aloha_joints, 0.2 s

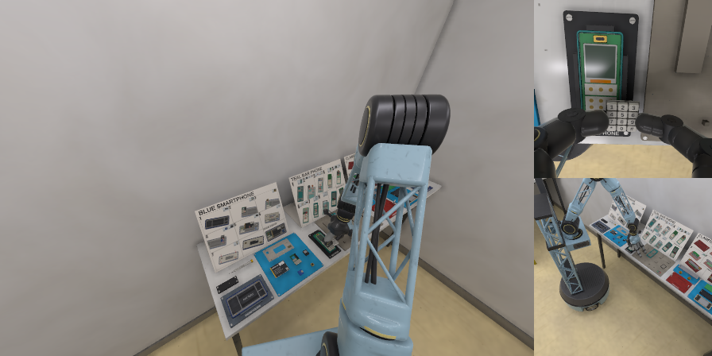R joints 21 28 -7 125 11 25 31, 534 -239 857, 4 0 -100, 36 -93 1, 27, tips 0 -27 158, 30 120 160, 0 23 160, -30 118 163. Torso joints 465. Base. Camera 27 189 1635, 82 -13 -56, -16 -99 0
[0.370, 0.496, -0.129, 2.179, 0.198, 0.442, 0.541, 0.18, 0.000, -0.027, 0.158, 0.030, 0.120, 0.160, 0.000, 0.023, 0.160, -0.030, 0.118, 0.163, 0.465, 0.000, 0.000, 0.000]

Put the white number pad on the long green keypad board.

[0.318, 0.486, -0.149, 2.207, 0.181, 0.447, 0.581, 0.17, 0.000, -0.026, 0.158, 0.030, 0.120, 0.160, 0.000, 0.023, 0.160, -0.030, 0.122, 0.159, 0.465, 0.000, 0.000, 0.000]
